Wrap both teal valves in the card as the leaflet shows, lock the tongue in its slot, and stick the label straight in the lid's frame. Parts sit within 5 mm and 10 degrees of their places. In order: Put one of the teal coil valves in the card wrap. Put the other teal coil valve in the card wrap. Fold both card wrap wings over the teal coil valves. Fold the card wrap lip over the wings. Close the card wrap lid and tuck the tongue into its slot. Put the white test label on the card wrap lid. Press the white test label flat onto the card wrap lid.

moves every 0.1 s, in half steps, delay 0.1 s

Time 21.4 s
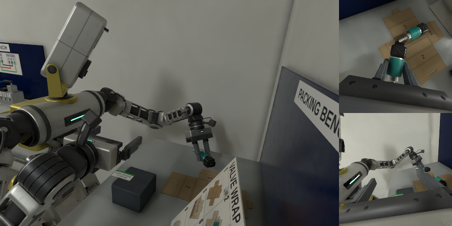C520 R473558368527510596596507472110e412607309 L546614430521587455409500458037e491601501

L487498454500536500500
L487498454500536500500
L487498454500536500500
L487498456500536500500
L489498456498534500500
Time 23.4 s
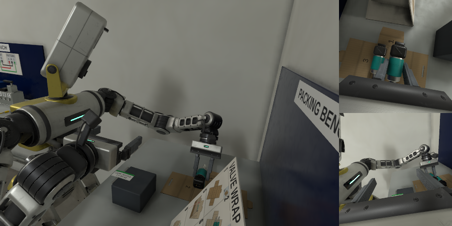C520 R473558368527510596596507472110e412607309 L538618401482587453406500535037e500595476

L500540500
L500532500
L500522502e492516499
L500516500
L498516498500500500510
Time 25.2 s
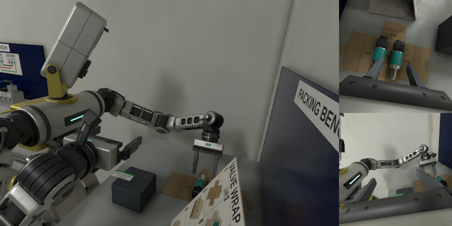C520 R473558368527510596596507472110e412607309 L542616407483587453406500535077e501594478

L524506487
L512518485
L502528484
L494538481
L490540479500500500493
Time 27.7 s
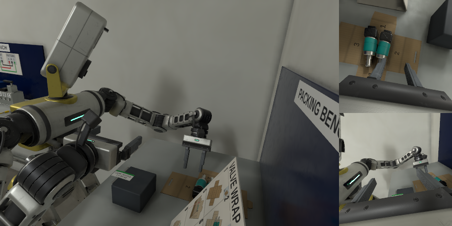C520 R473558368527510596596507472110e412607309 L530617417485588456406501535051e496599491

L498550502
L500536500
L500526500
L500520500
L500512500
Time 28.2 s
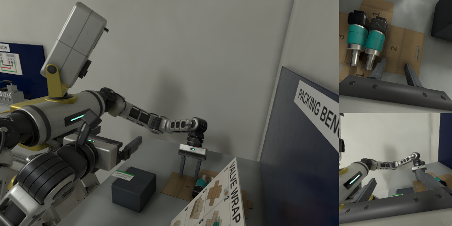C520 R473558368527510596596507472110e412607309 L529628418484588456406500535051e492603493

hold
hold
L497510506
L495510511
L492510519
L489510525
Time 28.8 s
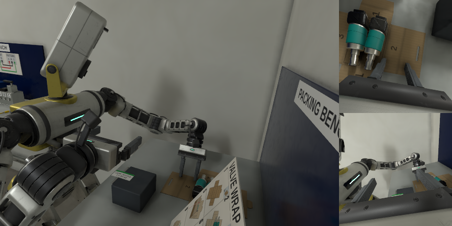C520 R473558368527510596596507472110e412607309 L528628419484588455406501535050e491604495

L489510525
L489510525
L489510525
R502500502500500500496 L487510525
R507506505497506506500 L487512525
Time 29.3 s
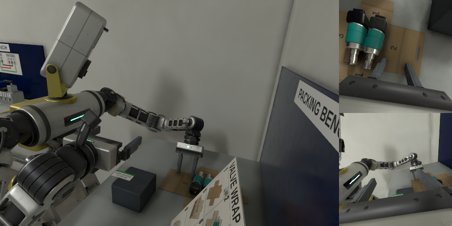C520 R473558368527510596596507472110e412607309 L526628424484588455406501534050e489604500

R513514510495512509493 L487512525e486506518
R520522515490516515500 L487512525
R528528519490520519492 L487512527
R530530522487524523500 L487512527
R530532522487526523492 L485512524
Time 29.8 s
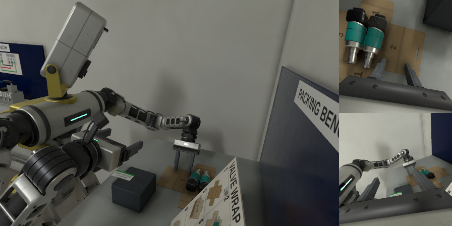C520 R477562371537519591591515460091e411605307 L523628430484588455406501534050e486604505

R530532522487526523500 L485512524
R530534522487524523492 L485510524
R530534522487524525500 L485510524
R530534520487526525493 L485510522
R528532519485526522500 L485512522
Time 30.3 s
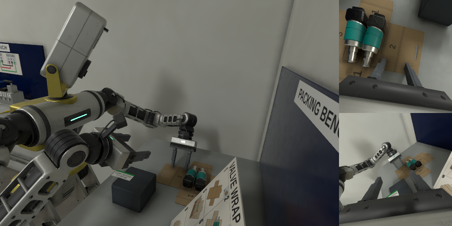C520 R485571377550539577574527438075e414598304 L520629435484588455406500534050e483603511

R526532521487526523492 L485510524
R526532521487526523500 L483510524
R528534519487524523492 L483510524
R528532519487524525500 L485510522
R526532519487526525492 L485510522
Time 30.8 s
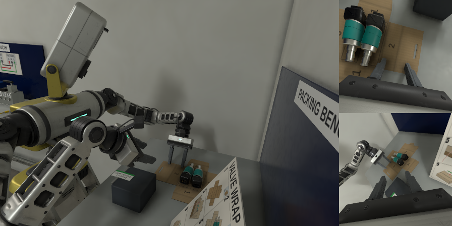C520 R493580382556560558550532419052e426592306 L516629440484588455406500534050e479601517

R524532521485526522500 L485510522
R524532519487526523492 L483510524
R524532519487526523500 L485510522
R522532521485526522492 L485510522
R522532521485524522500 L485510522
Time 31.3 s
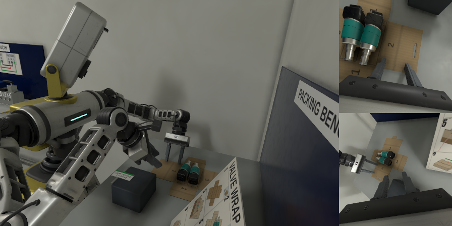C520 R500589388552578536522529407036e441586315 L513629445484588455406500534050e475598522

R522530521487524523492 L483510524
R522530519487526523500 L483510524
R522530521487526523492 L485510524
R522532521487524525500e536474549 L485512522
R522530521487524525495e534464548 L485510522
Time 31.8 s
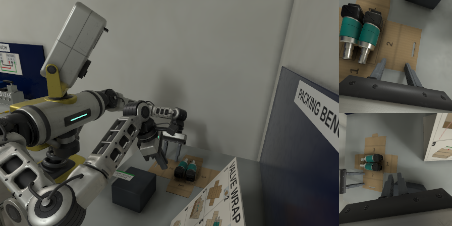C520 R505598393539591514493518402012e454581329 L510629451484588455406500534050e471594528

R522528521487524523500e531460548 L483510524e480484520
R520528520487524521500e527462547 L483510522
R512520516490518515500e518472536 L485510520
R507512509495510509495e510480521 L488510517
R505508507497508506500e508482517 L490510515
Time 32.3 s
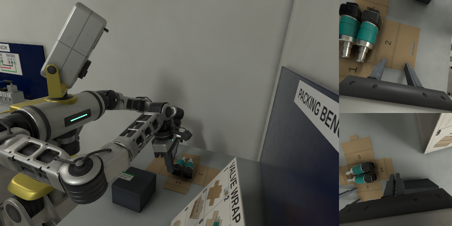C520 R510605398521598497470503405004e462571341 L507629456484588455406500534050e466589533

R505508507497506506500e506484515 L491510511
R505504505498504504500
L495510505
hold
hold
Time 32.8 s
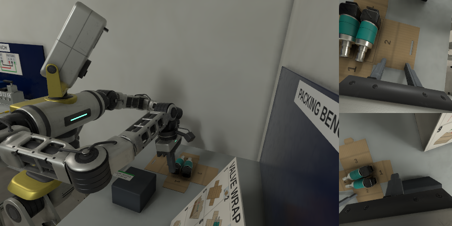C520 R512607399516598494465500406000e463568344 L505629458484588455406501534050e465585535

L496488503
L500468502
L523450491e524522481
L549450478500498500500
L568470468500496500500
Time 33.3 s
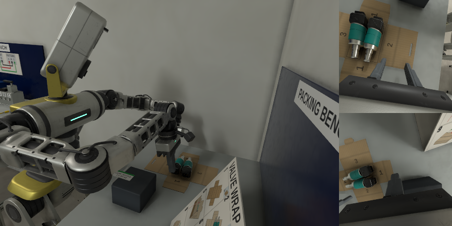C520 R512607399516598494465500406000e463568344 L508621457484588456406500534051e467586533

R500500500 L575494465500494500500
L554514472
L528526485
L511532495
L502532500
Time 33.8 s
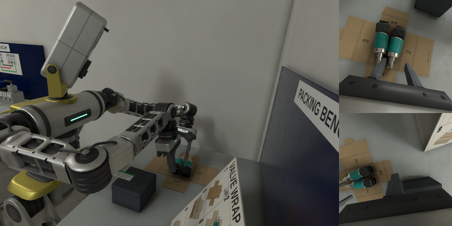C520 R512607399516598494465500406000e463568344 L522622450485588455405500532051e479596520

L502524500
L506516499
L508508497
L511502495
L511500495
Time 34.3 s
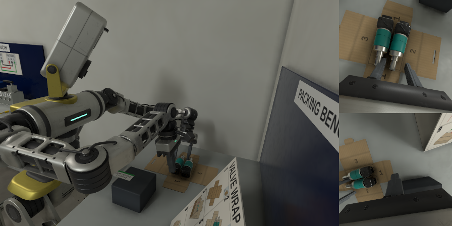C520 R512607399516598494465500406000e463568344 L523627449485588455405500531050e478597520

L508500497
L508500497
L510500497
L506500497
hold
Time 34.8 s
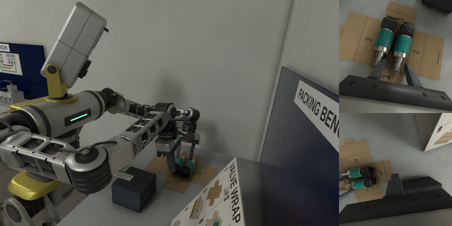C520 R512607399516598494465500406000e463568344 L526627449485588455405500531050e480598517

hold
L492500503
L483500506
L479500508
L479500508
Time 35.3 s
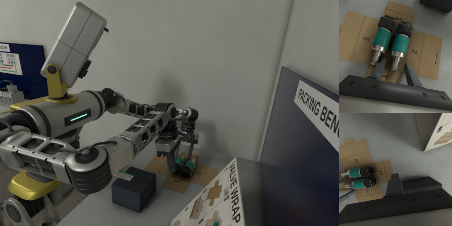C520 R512607399516598494465500406000e463568344 L524627449485588455405500531051e479598519

L483500506
L489500505
L494500503
L494500503
hold
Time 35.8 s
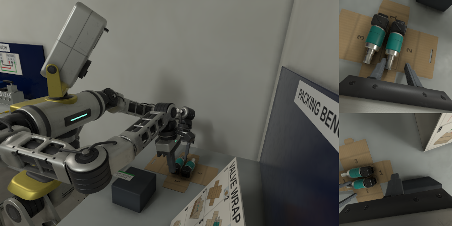C520 R512607399516598494465500406000e463568344 L520627451485588455405500531051e476596522

hold
hold
R500504500 L504480502
R502506500 L509460507
R502508498 L515448512
